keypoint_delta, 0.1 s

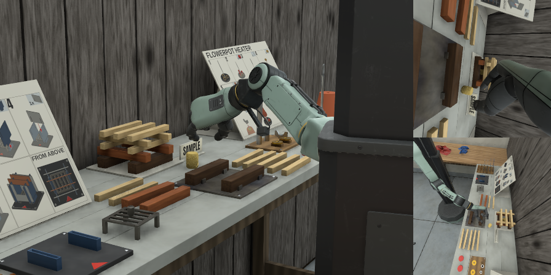R 2 391 1660, -6 64 77, -100 1 -9, 21, tips 19 28 148, 20 84 150, 8 52 90, -13 48 80. Base. Camera 488, 0 23 97, 100 0 0

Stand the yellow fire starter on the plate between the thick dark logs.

R496501528468501502470500489t500500500i500500500m500500500r500500500 B500500500
